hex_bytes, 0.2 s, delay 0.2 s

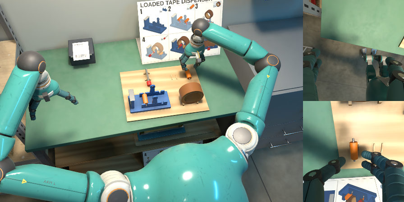R 229 956 826, 0 100 0, -98 0 -18, 31, tips 0 -25 146, 12 24 147, -12 24 147. L -307 809 488, 0 100 0, 92 0 38, 126, tips 0 75 145, 12 -74 147, -12 -74 147. Base. Camera 1038, 4 84 54, 100 -4 0

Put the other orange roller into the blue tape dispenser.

800800800800800800C0A800800800800800800800800800800800800800800800000800800800800800800800800800800800800
